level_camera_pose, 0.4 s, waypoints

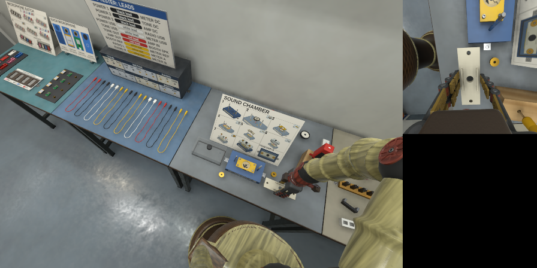R 394 912 186, -1 100 0, 41 1 91, 51. Base. Camera 987, 0 88 48, 100 0 0
R598728296499600500541501591051 B500500500

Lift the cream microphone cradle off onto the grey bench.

R601737296500600500541500591040
